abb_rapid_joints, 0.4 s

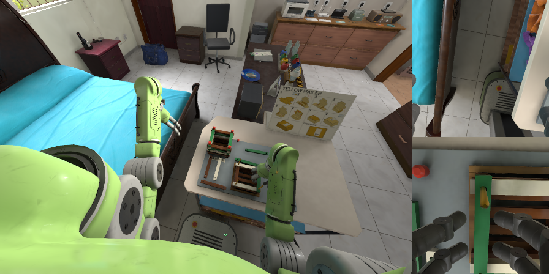R joints -2 -36 68 78 125 142 33, 401 -183 84, 0 0 -100, -7 100 0, 27, tips 19 -21 146, 18 22 146, -18 20 146, -18 -22 147. L joints 21 -16 96 36 114 155 -166, 470 347 214, 0 0 -100, 18 -98 0, 126, tips 18 74 147, 18 -74 147, -18 -74 147, -18 74 147. Torso joints 739. Base. Camera 103 20 776, 56 16 -81, 27 -96 0
T_ROB_R: MoveAbsJ [-2.4,-36.0,67.7,78.3,124.6,142.1,32.7], vmax, fine, tool0;
T_ROB_R: g_MoveTo 27.2;
T_ROB_R: Set_thumb [19.0,-21.4,146.5];
T_ROB_R: Set_index [18.4,21.8,146.4];
T_ROB_R: Set_middle [-18.4,20.4,146.0];
T_ROB_R: Set_ring [-18.4,-21.6,146.6];
T_ROB_L: MoveAbsJ [21.0,-16.2,95.5,36.1,114.2,154.7,-166.3], vmax, fine, tool0;
T_ROB_L: g_MoveTo 126.1;
T_ROB_L: Set_thumb [18.4,74.0,146.6];
T_ROB_L: Set_index [18.4,-74.1,146.5];
T_ROB_L: Set_middle [-18.4,-74.1,146.5];
T_ROB_L: Set_ring [-18.4,74.1,146.5];
Set_torso [739.0];
Set_base [0.0,0.0,0.0];

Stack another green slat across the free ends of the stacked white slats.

T_ROB_R: MoveAbsJ [5.3,-32.5,68.7,74.0,124.2,142.7,27.3], vmax, fine, tool0;
T_ROB_R: g_MoveTo 28.1;
T_ROB_R: Set_thumb [19.0,-21.2,146.5];
T_ROB_R: Set_index [18.4,21.9,146.4];
T_ROB_R: Set_middle [-18.4,22.3,147.0];
T_ROB_R: Set_ring [-18.4,-22.2,146.5];
T_ROB_L: MoveAbsJ [20.9,-16.1,95.4,36.0,114.2,154.7,-166.2], vmax, fine, tool0;
